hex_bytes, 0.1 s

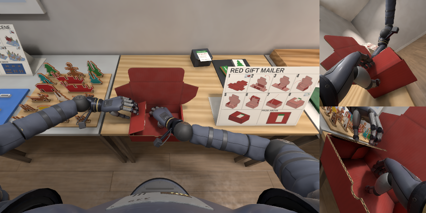R -21 619 339, -21 93 29, -55 -36 76, 51, tips 15 14 125, 21 80 125, 4 80 125, -13 80 122, -27 83 109. L -134 555 335, 65 76 2, -76 65 -2, 50, tips 15 -14 124, 21 -80 126, 5 -78 125, -12 -80 122, -27 -82 109. Base. Head 0 56. Camera 1449, 0 82 57, 100 0 0

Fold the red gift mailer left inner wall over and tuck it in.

80080080080080080065A8008008008008008008008008008008008008008008007FA8078367AA8087FF7A4800800800805810802800800800800800800800800800800800800800800
